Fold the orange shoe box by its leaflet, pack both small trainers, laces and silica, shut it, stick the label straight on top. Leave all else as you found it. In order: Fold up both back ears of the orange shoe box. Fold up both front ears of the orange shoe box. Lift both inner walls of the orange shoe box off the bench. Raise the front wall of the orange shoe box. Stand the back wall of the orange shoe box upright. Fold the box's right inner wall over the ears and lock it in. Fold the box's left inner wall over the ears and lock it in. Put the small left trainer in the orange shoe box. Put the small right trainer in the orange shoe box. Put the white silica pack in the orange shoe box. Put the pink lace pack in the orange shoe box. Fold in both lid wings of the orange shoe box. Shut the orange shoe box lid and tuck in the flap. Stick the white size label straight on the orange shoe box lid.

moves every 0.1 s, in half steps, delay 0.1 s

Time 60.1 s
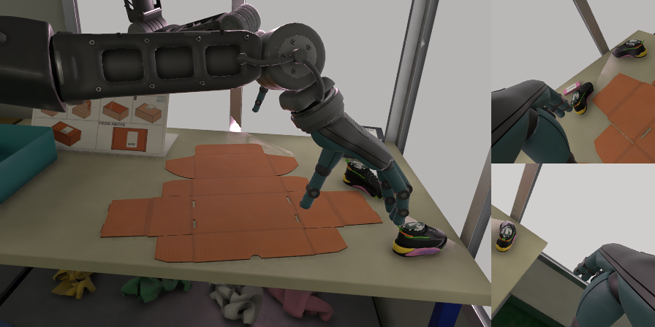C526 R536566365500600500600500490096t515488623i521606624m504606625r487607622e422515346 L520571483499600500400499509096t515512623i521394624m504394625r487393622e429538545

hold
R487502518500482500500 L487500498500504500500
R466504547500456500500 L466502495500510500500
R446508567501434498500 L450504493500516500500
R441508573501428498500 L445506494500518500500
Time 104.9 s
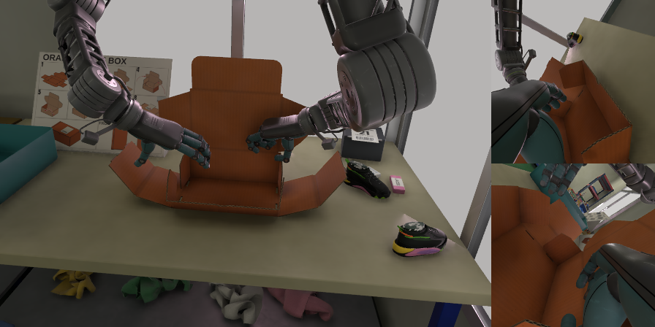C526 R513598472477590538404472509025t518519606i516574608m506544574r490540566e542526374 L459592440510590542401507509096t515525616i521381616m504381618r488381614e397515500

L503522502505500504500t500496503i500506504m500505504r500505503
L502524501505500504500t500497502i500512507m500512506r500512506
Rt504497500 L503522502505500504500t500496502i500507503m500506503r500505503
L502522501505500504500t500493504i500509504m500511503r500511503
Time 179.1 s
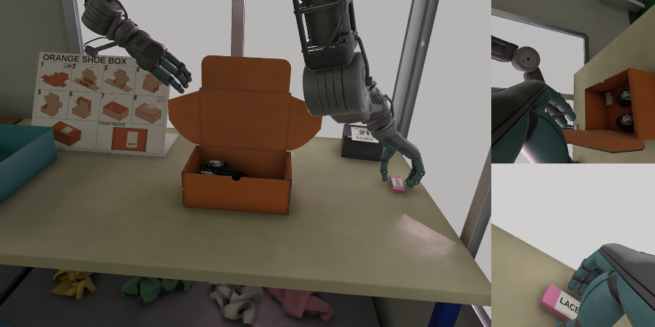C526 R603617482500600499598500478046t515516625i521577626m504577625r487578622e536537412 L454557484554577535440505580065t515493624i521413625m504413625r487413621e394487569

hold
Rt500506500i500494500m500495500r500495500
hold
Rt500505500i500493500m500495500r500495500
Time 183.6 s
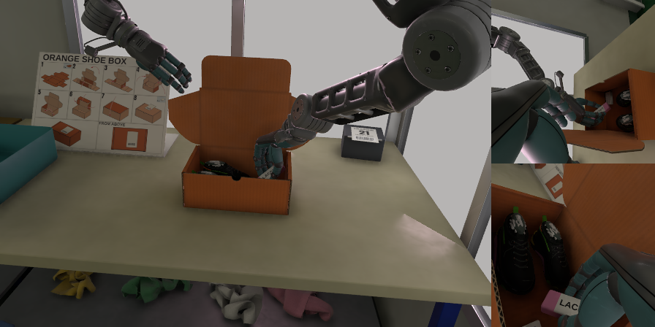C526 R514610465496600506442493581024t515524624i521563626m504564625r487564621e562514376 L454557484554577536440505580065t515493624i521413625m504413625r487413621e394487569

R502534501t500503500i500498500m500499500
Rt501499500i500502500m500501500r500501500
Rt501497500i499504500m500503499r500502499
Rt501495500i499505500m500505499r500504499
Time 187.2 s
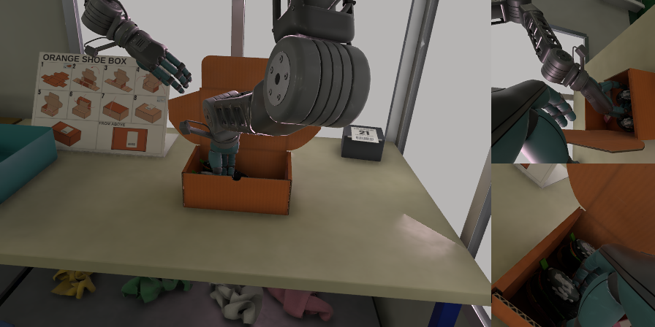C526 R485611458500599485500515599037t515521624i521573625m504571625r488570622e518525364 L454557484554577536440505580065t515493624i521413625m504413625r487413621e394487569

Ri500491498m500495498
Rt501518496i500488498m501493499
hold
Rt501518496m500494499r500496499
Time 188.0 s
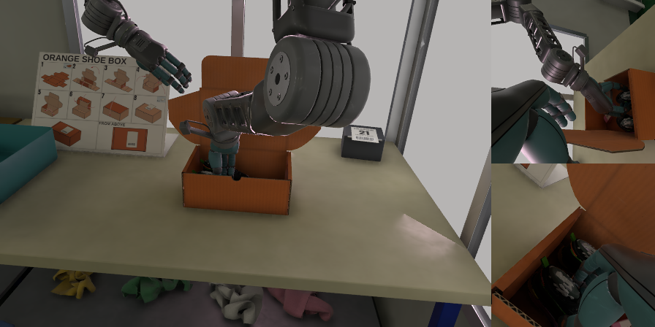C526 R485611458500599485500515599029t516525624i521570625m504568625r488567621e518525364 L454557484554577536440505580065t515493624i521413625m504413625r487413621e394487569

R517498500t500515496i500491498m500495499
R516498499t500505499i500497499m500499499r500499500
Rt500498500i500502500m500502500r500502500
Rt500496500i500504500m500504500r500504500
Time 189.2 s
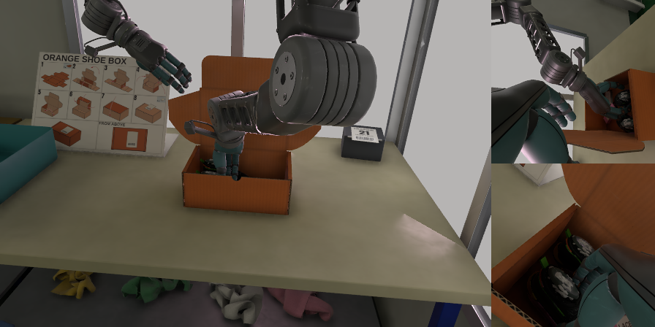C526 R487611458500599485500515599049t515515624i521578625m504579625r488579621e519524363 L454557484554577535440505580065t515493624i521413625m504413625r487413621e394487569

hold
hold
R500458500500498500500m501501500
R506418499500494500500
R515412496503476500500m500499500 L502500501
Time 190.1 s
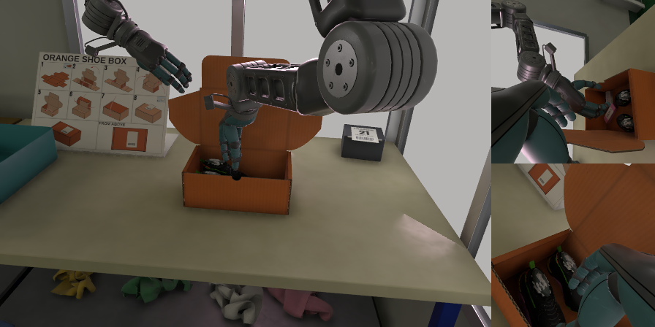C526 R495593457509599493458510590049t515515624i521578625m504579626r488579621e540517361 L454557484554577535440505580065t515493624i521413625m504413625r487413621e395486569

R556482489511414496500 L502500501
R554482490511414496500 L500500503
R559482491512414497500
R559478491512414497500 L500500503
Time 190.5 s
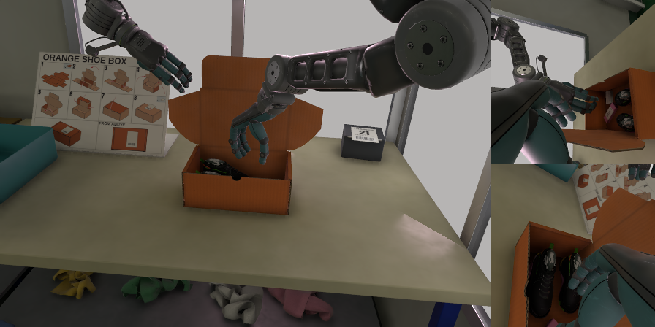C526 R506589455513599508415507552049t515515624i521578625m504579626r488579621e561508367 L454557485554577535440505580065t515493624i521413625m504413625r487413621e395486569

R560474492514416498500t500494500i500506500m500506499r500506500
R564462500518420499500 L500500503
R572446511525426503500m500505500
R579426521532432511500t500496500i500504500m500504500r500504500 L502500501
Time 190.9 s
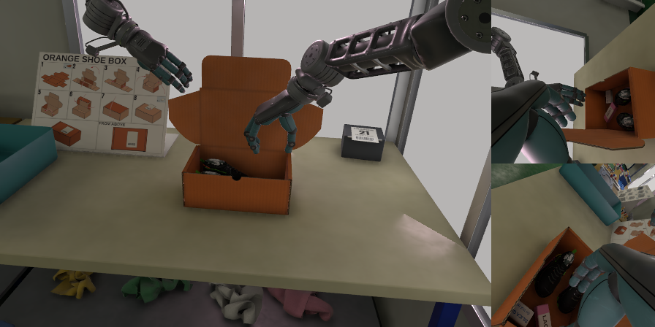C526 R519581456505596526400505499060t515510624i521584625m504584625r488584621e574497372 L454557485554577535440505580065t515493624i521413625m504413625r487413621e395486570

R583412532535438516500 L502500501
R584410547537440520500
R582418563535438523500 L500500503
R577436591530434527500
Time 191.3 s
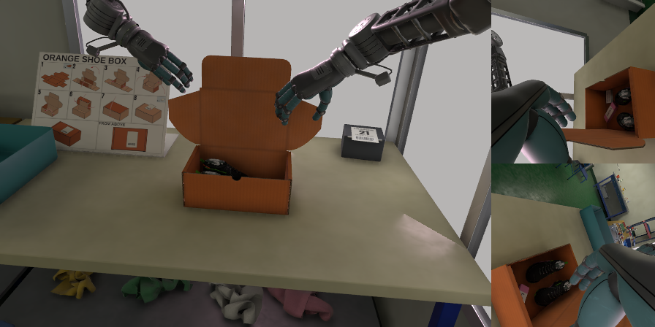C526 R535563464477586546409499458065t515507624i521587625m504587625r487587621e580488374 L455557485554577535440505580065t515493624i521413625m504413625r487413621e395486570

R566456609524436528500
R539478581514458518500 L500500503
R514492535505482506500
L500500497500502500500
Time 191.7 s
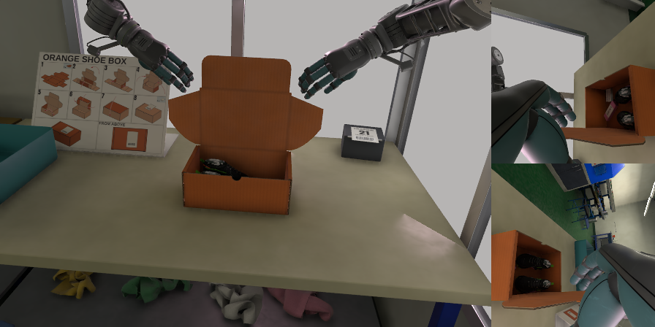C526 R543556479453576544427494431065t515507624i521587625m504587625r487587621e585493393 L455557486554577536440505580065t515493624i521413625m504413625r487413621e395486570

R500502497
hold
hold
hold
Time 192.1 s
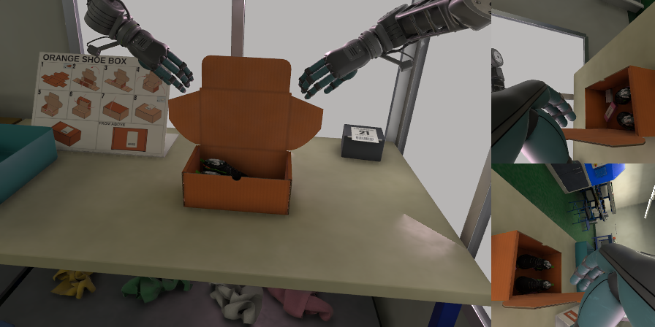C526 R543557479453577544427495432065t515507624i521587625m504587625r487587621e585493393 L455557486554576535440505580065t515493624i521413625m504413625r487413621e395486570

R498500499
hold
hold
hold
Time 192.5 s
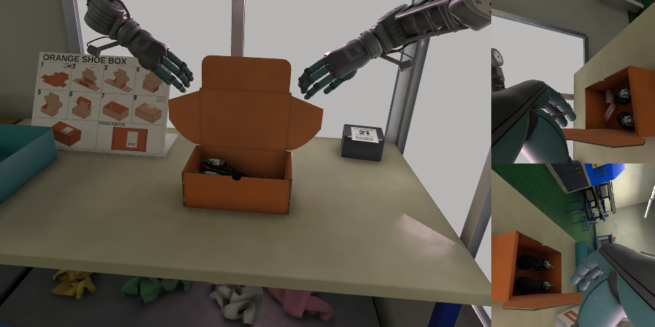C526 R543557479453577544427495432065t515507624i521587625m504587625r487587621e585493393 L455557486554576535440505580065t515493624i521413625m504413625r487413621e395486570

R498536499t500507500i500494500m500495500r500495500 L500536500t500495500i500505500m500505500r500505500
R497570498502502501500 L501570498500498500500
R496578495i500494500m500495500r500495500 L502576497t500495500i500505500m500505500r500505500
R499556494t500504500i500495500m500495500r500495500e494516508 L500558493t500496500i500505500m500505500r500505500
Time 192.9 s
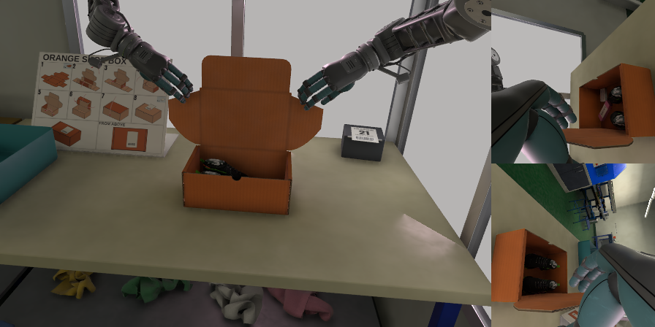C526 R542567478453576545427494432054t515513624i521581625m504582625r488582621e583497394 L455567485554576536440505580055t515489624i521418625m504418625r488418621e395491567

R499532494t500504500i500495500m500495500r500495500 L501534496t500496500i500505500m500505500r500505500
R499514494t500504500i500495500m500495500r500495500 L501516496t500496500i500505500m500505500r500505500
R499504494t500504500i500495500m500496500r500495500 L499504494t500496500i500505500m500505500r500505500
R499502494t500504500i500495500m500496500r500496500 L499502494t500496500i500505500m500505500r500505500
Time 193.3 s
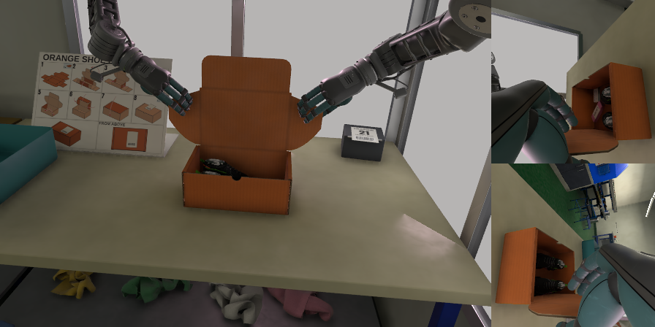C526 R542572477453576545427495432043t515518624i521575625m504576625r488576621e583498394 L455572484554576536440505580044t515484624i521424625m504425625r488424621e395493565

R499500494i500496500m500496500r500496500 L500500493t500496500i500505500m500505500r500505500
R498500493t500503500i500496500m500496500r500496500 Lt500496500i500505500m500505500r500505500
R498500493t500504500i500496500m500496500r500496500 L502500494t500496500i500505500m500505500r500505500
R498500493i500496500m500496500r500496500 L502500494t500495500i500505500m500505500r500505500
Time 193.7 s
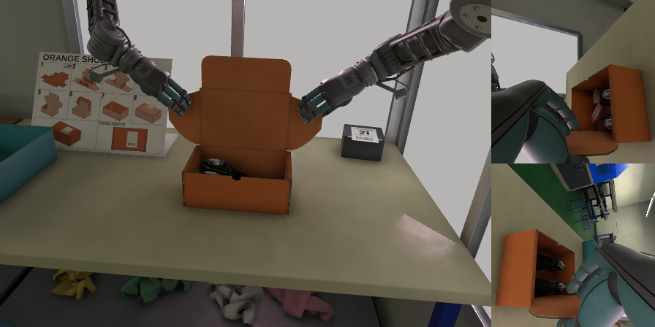C526 R542572476453576545427495432034t515521624i521569625m504571625r488571621e583498393 L455572483554576536440505580033t515479624i521431625m504431625r488431621e395494564

R496500492t500504500i500496500m500496500r500496500 L503500490t500495500i500505500m500505500r500505500
R494500491t500504500i500496500m500496500r500496500 L503500490t500495500i500505500m500505500r500505500
R493500490t500504500i500496500m500496500r500496500 L504500488t500500499i500505500m500505500r500505500
R496500489t500499500i500496500m500496500r500496500 L506500489t500501500i500505500m500505500r500505500
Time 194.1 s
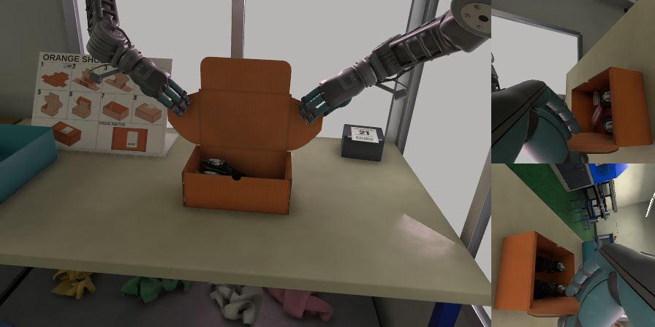C526 R541572475453576545427495432025t516525624i521564625m504566625r488566621e582498392 L455572481554576536440505580023t515476624i521437625m504438625r488437622e394495562

R494500488i500496500m500496500r500496500 L507500488i500505500m500505500r500505500
R494500488i500495500m500496500r500496500 L504500488i500505500m500505500r500499500
R494500488i500495500m500496500r500496500 L504500488i500505500m500505500
R492500487497502500500i500495500m500496500r500496500 L507500488498498499500i500506500m500505500
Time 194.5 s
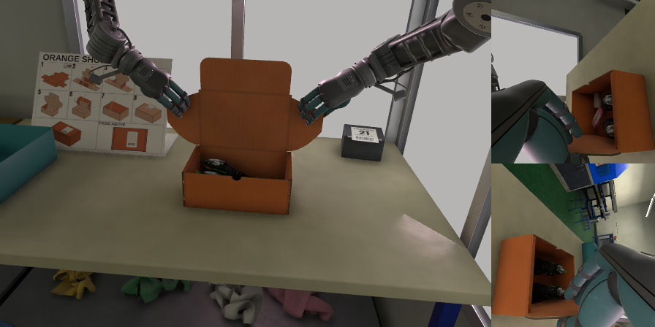C526 R540572472453576545427495432023t515522624i521558625m504561625r488561621e582497390 L456572479554576536440505580020t515479625i521443626m504444625r488438622e394497560

R483500483490518500500i500495500m500496500r500498500 L514498481492482501500i500506500m500505500
R474498478483536500500i500495500m500496500r500501500 L522498474483464503500t500493499i500502499m500500499r500501500
R468498476479546502500i500495500m500496500 L527498470477452501500t500487498i500503498m500500499
R467498481478548503500m500495500 L528498476476452499500t501482496i500505497m500501499r500502499
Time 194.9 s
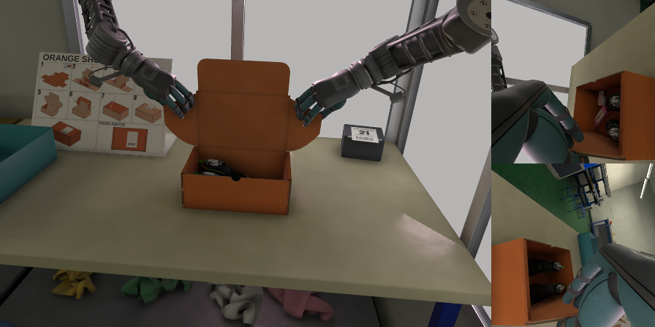C526 R536572468462580546415489449020t515519625i521552626m504556625r488560621e580496382 L460572474545580538425512565013t515476624i521449625m504447624r488438622e391501552

R467498488478548506500m500495500e487488458 L530498483477452498500t501482496m500502499r500502499
R468498489477548508500t500508499i500498499m500501500e487488460 L531498485478452496500t501483496i500505498m500504499
R469498492478548509500t501514498i499495498m500500499r500499500e486490465 L532498487478452493500t500487496i500504499m500505498
R466498495479548512500t501520496i499492497m500499498 L532498491476452492500t500489497m500507498
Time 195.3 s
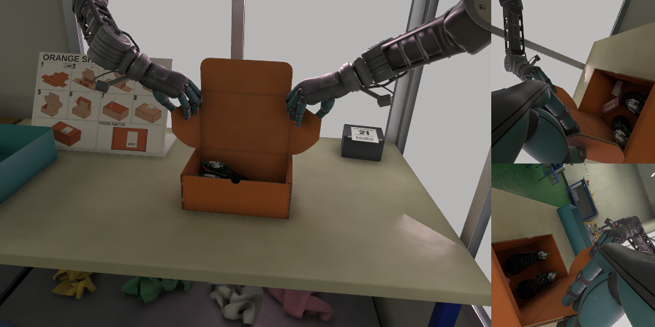C526 R530571466473586543404479483014t515522625i521548625m504553625r488560621e577494374 L465572471534586538408521534002t516468623i521454623m504448625r488440621e390506540

R464500498482548514500t501519495i499493497 L532498497478452489500t500489497i499504499
R464500501484548515500t501516496i500494498m500496499r500499500 L531500498480452487500i499505499m501506498
R468504499488542516500r500499500 L528504496485458486500t499488497i499506498
R475508494495532514500i499493497r500499500 L522510491492468487500i500507497m501505498
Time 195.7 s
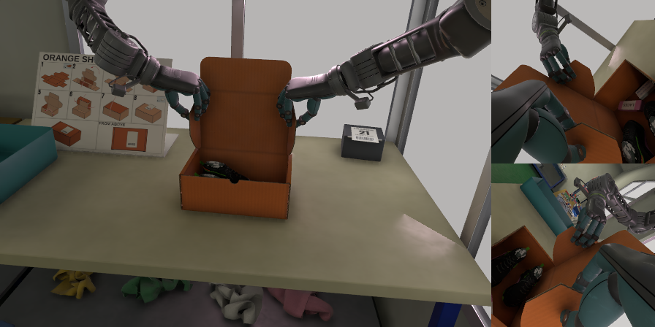C526 R524572466478588541406469516001t516531623i521545624m504549623r488559621e573494368 L471572470529589536405531500000t516467623i520454624m504451624r488440621e391510529

R483516483506518509500t501513497i499492496m500497500r500499500 L514518481504484488500t500487496
R489524472515504506500r500499500 L506528472513496492500
R493532465519494504500r500499500 L499536467521506495500i499507497
R495538466523490502500i497492496r500499500 L497542468522510497500
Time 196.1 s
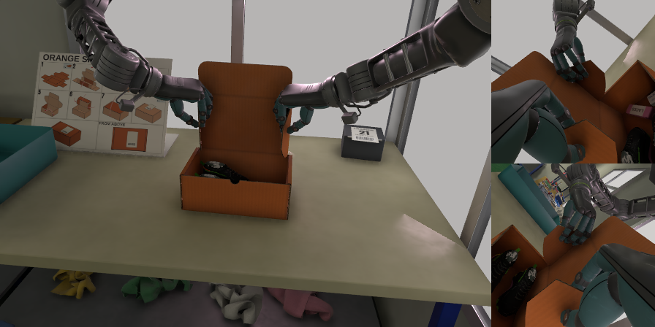C526 R522575461476584549409463520000t514531623i523544624m504547624r488557621e568494362 L472576464532584544407537496000t515466623i521453624m505452624r488440621e394514520

R495544469523488499500 L494546471524512498500t501489497i498509496
R497546473524488495500t504513497i497491496 L495548474524512501500
R502548477523486492500 L492548477527516507500
R504548481522484487500t507512497i499489495 L490548480528518513500
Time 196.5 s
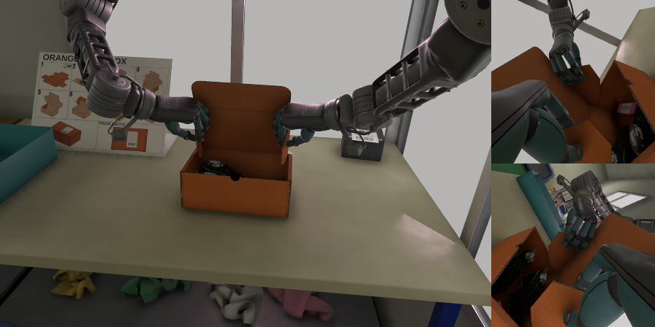C526 R522583455475575561407464505000t511532623i520546624m504547624r488558621e564497359 L471583459536576555407536510000t513466623i520453624m505452624r488440621e398518512

R508548486523480479500t509513497e498516509 L487546483529520519500t505489497i500511495
R510544487521480478500t511513497e502512511 L488544486526520519500
R506532492511488486500 L489532492518514513500
L494516498
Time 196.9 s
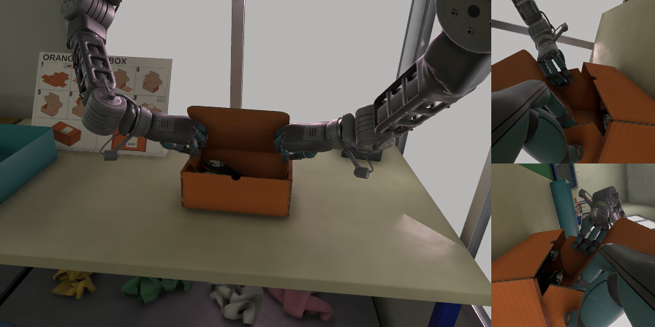C526 R523589452477567570403477490000t511533623i521546624m504548624r488557621e563498360 L469590456535569563406524526000t513466623i522454624m505452624r488440621e400519508

Rt512512497m500498499
Lt506489497m500503499
hold
Lt503494499i498505498m500501500
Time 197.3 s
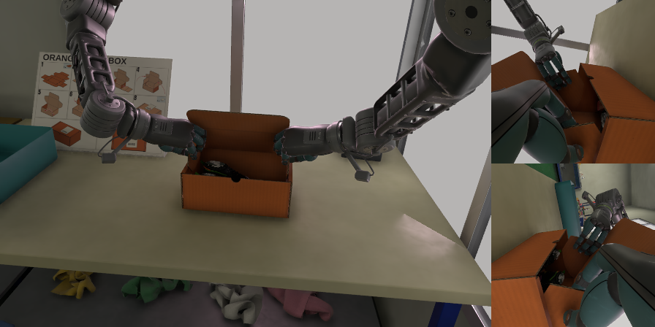C526 R523590452477567570403477490000t512532623i521546624m504547624r488557621e563498360 L469590456535569564406523526000t513466623i523454624m505452624r488440621e400519507

Lt499500500i500501500m500500499
Lt500502500i501498500m500498500r500498500
Lt501504500i502493501m500496500r500495500
Lt502510500i502485500m500489500r500490500
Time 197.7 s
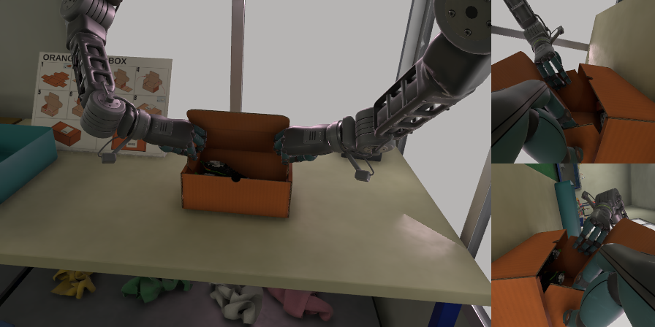C526 R523590452477567570403477490000t512532623i521546624m504547624r488557621e563499360 L469591456535569563406523526003t512470623i523453625m505450624r488438621e400519507

Lt503523500i501467498m500478501r500480501
Ri498488494r499500500 Lt502518501i499474499m500482501r500485501
Lt501507501i498485500m500486501r500494500
Lt500497500i498497501m500491500
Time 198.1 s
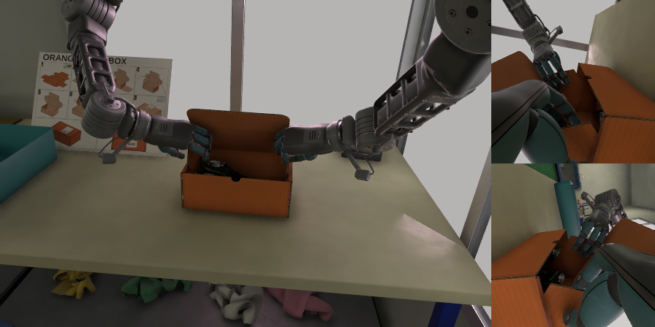C526 R523589452477567570403477490000t512532623i522545624m504547624r488557621e563498360 L469591456535569563406523527048t515489624i523422625m505428625r488421621e400520508

Ri497487494 Li498500500r500501500
Lt500497500
hold
Rt511513496i498489495m501499499 L500492487
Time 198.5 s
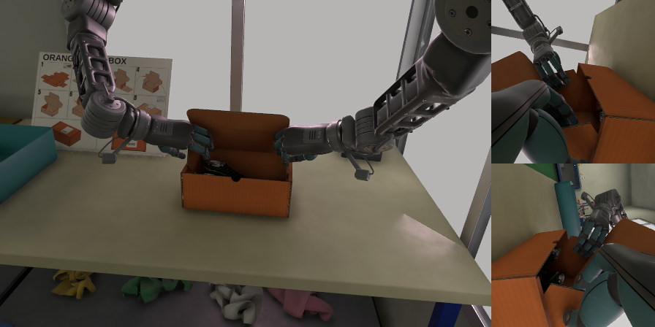C526 R523589452477567570403477490000t512532623i521546624m504547624r487557621e563498360 L469591456535569563406523527046t515484624i521423625m505422625r488422621e400520508

L496478462500502500500
L492466440t500512500i500488500m499488500r500488500
Ri495488494 L490462433500504500500t500524500i500476501m499478501r500482500
L466466445t500530496i500470495m500467496r500474498
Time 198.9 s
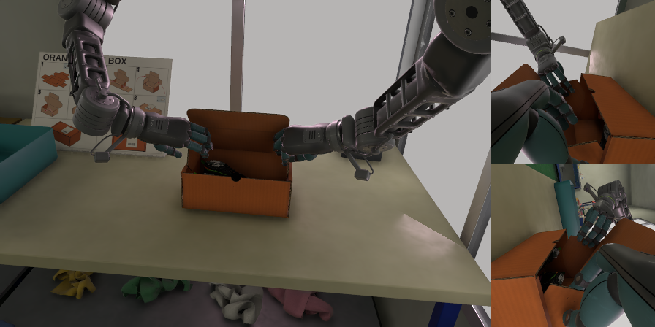C526 R523589452477567570403477490000t512532623i524545624m505547623r487557621e563498360 L468585446536569563407523528072t515496625i521408627m504410626r488411622e401518501

L420474471t500526492i500478492m500478495r500478496
L387480501498498503500t500517493i500486493m500485494r500484496
L387480526492492507500t500508496r500489496
L419478552484478515500t500502499
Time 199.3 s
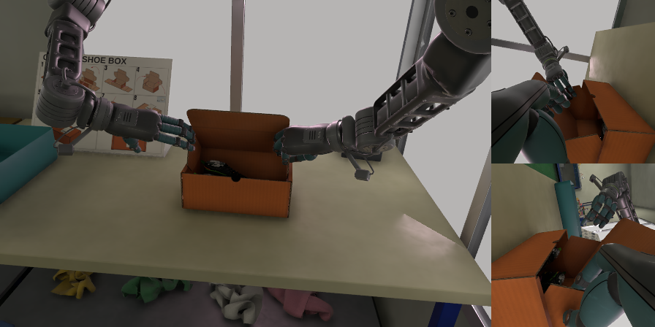C526 R523590452477567570403477490000t512532623i522545624m505548623r487558621e563498360 L449580444534571562406522526096t515522618i521385619m504385620r487386617e394513503

L462476581471460526500e454464563
L500478604461448533500e468478583
L521480613455442537500e484490595
L531482610452440534500e490488587
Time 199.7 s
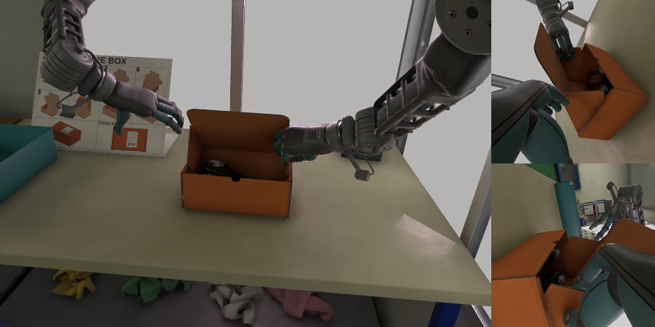C526 R523589452477567570403477490000t512532623i522545624m505548623r487557621e563498360 L445577463498588547400502491096t515522618i521384618m504384619r487383616e388507519

L544484605449440532500
L557490594447440525500
L572496581447442521500
L586504561449446515500
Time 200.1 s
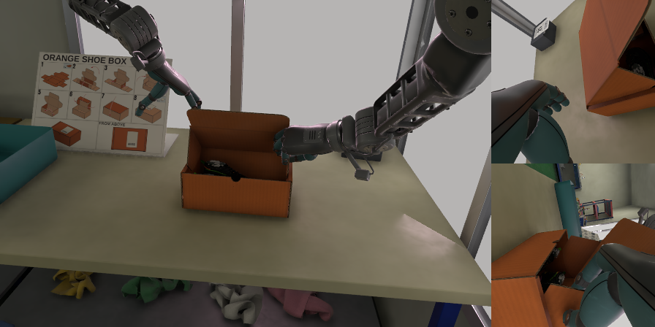C526 R523590452477567570403477490000t512532623i522545624m505548623r487557621e563498360 L455575480468595505414473456096t515522618i521384618m504384619r487383616e387505532

L602510541450450510500e532542501
L616516521452454507500e547562477
L630524506456458505500e561576455
L624530497460464503500t500495503i500505503m500504503r500506503e571574448
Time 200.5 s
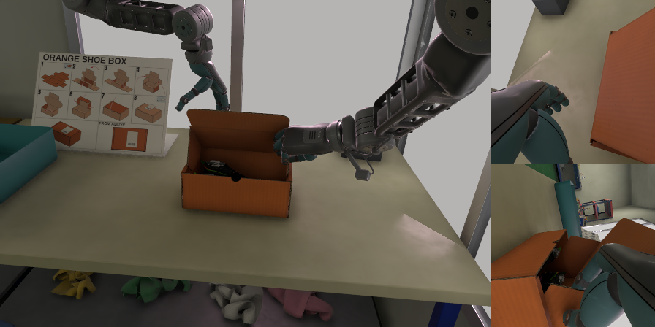C526 R523589452477567570403477490000t512532623i522545624m505548623r487558621e563499360 L478578484467587464434451443096t515522618i521384618m504384619r487383616e396516528

L609534491465474504500
L577536490472492507500t500494503i500505503m500505503r500505503
L545542486480512510500i500501500m500501500r500503502
L519544484486524512500t500492502i500502501m500502500r500504503
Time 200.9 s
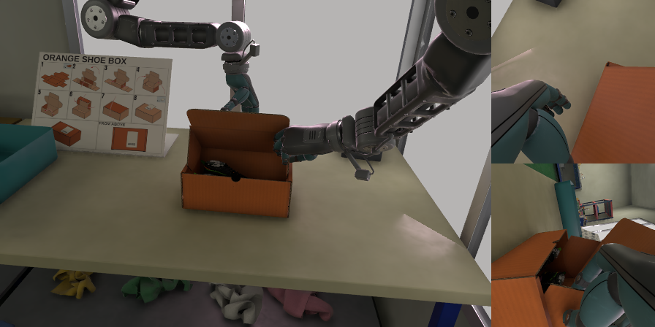C526 R523590452477567570403477490000t512532623i522546624m505548623r487558621e563499360 L495585480466576445441437450096t515516621i521390621m504389622r488390620e409528522

L506542482489530512500t500496502i500504503m500505503
Rt506507499i499494498m500499500 L502530487494524508500i500503502m500504502
Rt500501500i500499500m500499500 L499514494498514503500m500501501r500501500
Rt500498500i500502501m500502500r500502500 Lt500495501i500504501m500501500
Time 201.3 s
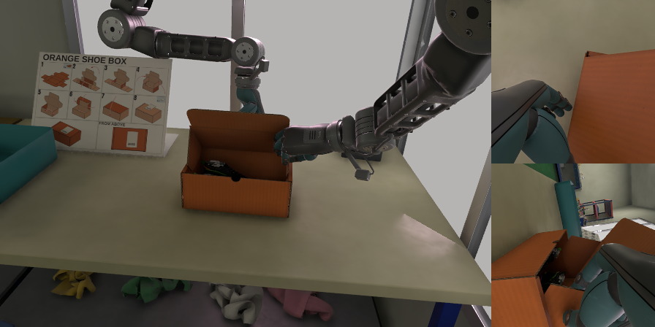C526 R523590452477568570403477490000t512532623i522546624m505548624r487558621e563499360 L495591478453571448438431463096t515512623i521393623m504392624r488393622e417532523

Rt501496500i500504501m500505500r500505500 Lt501500500i500501500m500499500
Rt502490500i500513500m500513500r500511500 L499500502t500496501i500501500m500501500
Rt503476500i501537499m500522501r500518500 Lt500503499i500499500m500501501
Rt502483501i500529499
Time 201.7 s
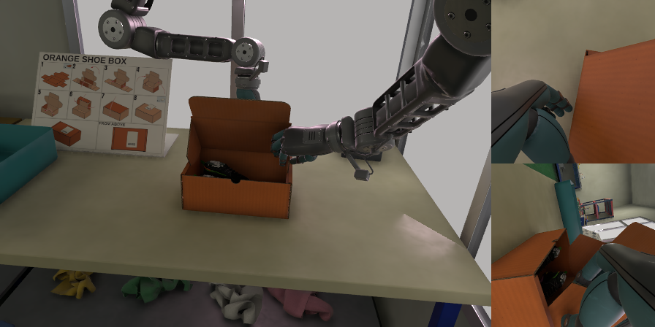C526 R523591452477569569403477490028t513520624i523562626m505562624r487570621e563499360 L495591478453571448438431463096t515510624i521394624m504393625r488393622e416532523

Rt502494500i499516499m500515501
Rt501504500m499509500r500503500
Rm499505500
Ri499499501
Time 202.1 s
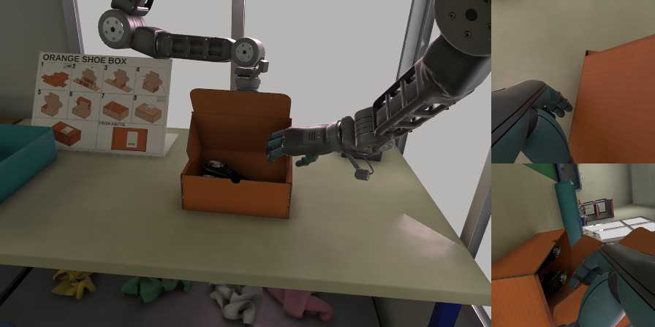C526 R524591452477569568403477490048t515515624i521578625m504577625r487578621e563499360 L495591478453571448438431463096t515512623i521394624m504393625r488393622e416532523

hold
R500492487
R499480462e483474465
R497470443500502500500t500488501i500512500m500513501r500512500e466464445
R495470439t500480501i500519500m500520501r500519501e454466441
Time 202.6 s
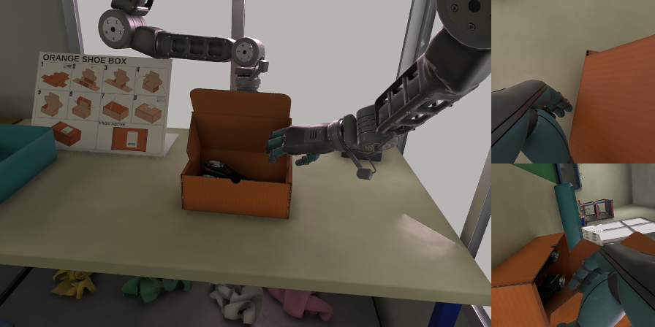C526 R523587446477569568403477491053t515513624i521581626m504581625r487581622e560495355 L495591478453571448438431463096t515512623i521394624m504393625r488393622e416531523

R500470446500502500500t500483500i500517499m500518500r500517500e450470446
R533474455t500491499i500509499e455476457
R570476462r500503499e469482472
R589460481488494499500e498480489
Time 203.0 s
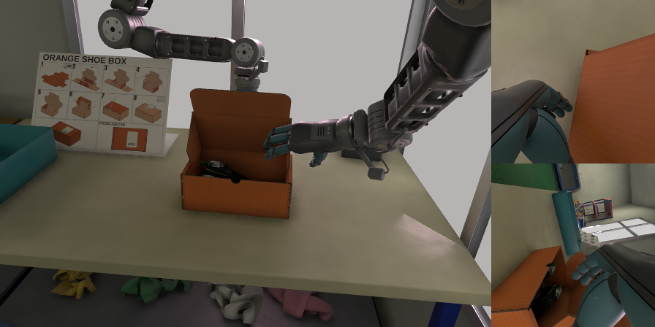C526 R529582436478569568403477492088t515496624i521598625m504598625r487598622e551490346 L495591478453571448438431463096t515512623i521394624m504393625r488393622e416531523

R584434500476486499500
R561404518457474498500
R536384529440464498500
R519374534429460495500
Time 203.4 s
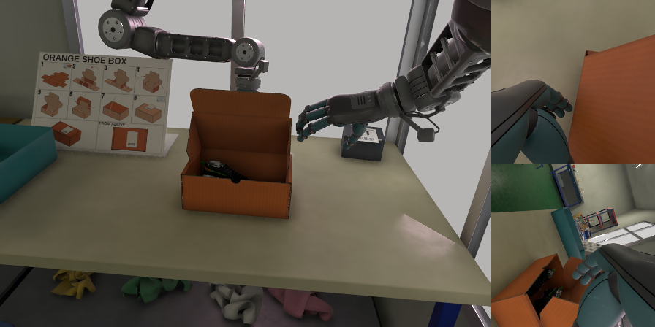C526 R541565437469585543405474482088t515495624i521598625m504599625r487599621e557488349 L495591478453571448438431463096t515513623i521394624m504393625r488393622e416532523

R516378532429460495500
R512418521451474496500
R506466509478488499500
hold
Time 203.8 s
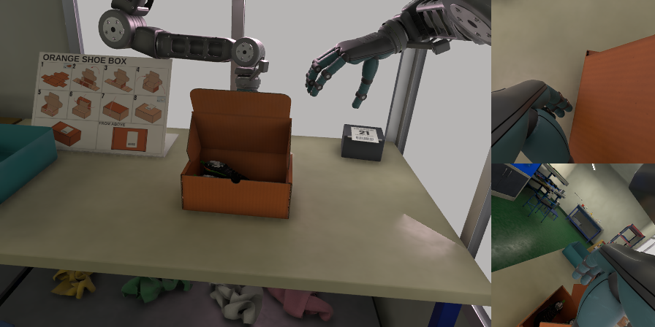C526 R544548439467594506408469475088t515495624i521598625m504599625r487599621e565498361 L495591478453571448438431463096t515513623i521394624m504393625r488393622e416532523

hold
R499500502500500500500
hold
hold
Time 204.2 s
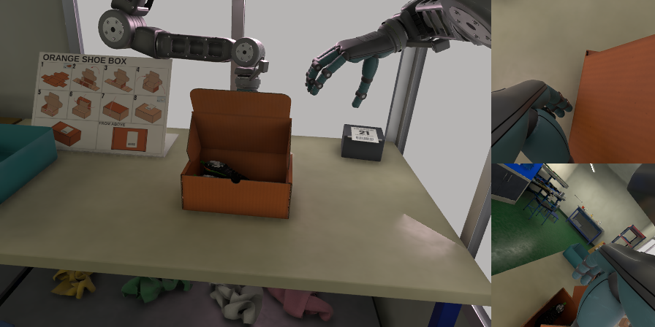C526 R544548439467594505408469474088t515495624i521598625m504599625r487599621e565498361 L495591478453571448438431463096t515513623i521394624m504393625r488393622e416532523

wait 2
R499500502
R500500503
R500500503
hold
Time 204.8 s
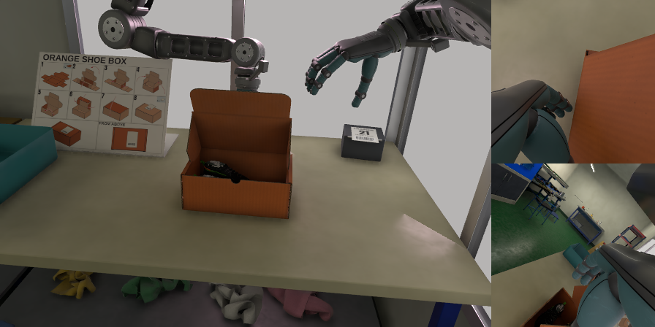C526 R544548440467594505408469474088t515495624i521598625m504599625r487599621e565498362 L495591478453571448438431463096t515513623i521394624m504393625r488393622e416532523

hold
R481484509493488500500
R463470517484478498500e519530551
R445466524482472497500e530528564
R434474518482476497500e534516565
